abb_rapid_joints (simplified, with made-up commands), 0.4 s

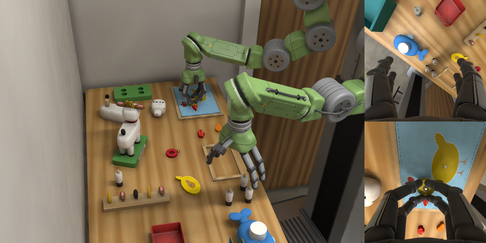R joints 30 -23 65 58 138 123 -69, 409 -388 38, 0 0 -100, -100 6 0, 3, tips 18 -12 145, 18 6 144, -18 8 144, -18 -8 145. L joints 6 -8 95 30 109 161 -135, 514 241 250, -1 0 -100, 53 -85 -1, 126, tips 18 74 147, 18 -74 147, -18 -74 147, -18 74 147. Torso joints 748. Base. Camera 938 1045 1115, -25 -75 -62, -95 32 0
T_ROB_R: MoveAbsJ [30.2,-23.4,64.6,58.0,137.5,122.6,-69.5], v10, fine, tool0;
T_ROB_R: g_MoveTo 2.7;
T_ROB_R: Set_thumb [18.1,-12.3,145.0];
T_ROB_R: Set_index [18.4,6.4,143.8];
T_ROB_R: Set_middle [-18.4,8.0,144.4];
T_ROB_R: Set_ring [-18.4,-8.0,144.5];
T_ROB_L: MoveAbsJ [5.6,-7.7,95.1,29.6,108.6,160.6,-135.0], v10, fine, tool0;
T_ROB_L: g_MoveTo 126.1;
T_ROB_L: Set_thumb [18.4,74.0,146.6];
T_ROB_L: Set_index [18.4,-74.1,146.5];
T_ROB_L: Set_middle [-18.4,-74.1,146.5];
T_ROB_L: Set_ring [-18.4,74.1,146.5];
Set_torso [748.1];
Set_base [0.0,0.0,0.0];

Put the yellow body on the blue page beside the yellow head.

T_ROB_R: MoveAbsJ [21.6,-26.3,69.3,60.4,133.1,129.7,-66.6], v200, fine, tool0;
T_ROB_R: g_MoveTo 68.7;
T_ROB_R: Set_thumb [18.1,-42.3,147.0];
T_ROB_R: Set_index [18.4,43.0,146.9];
T_ROB_R: Set_middle [-18.4,42.8,146.9];
T_ROB_R: Set_ring [-18.4,-43.0,147.0];
T_ROB_L: MoveAbsJ [5.6,-7.9,95.2,29.7,108.6,160.6,-135.0], v10, fine, tool0;
Set_base [0.1,-0.1,0.0];
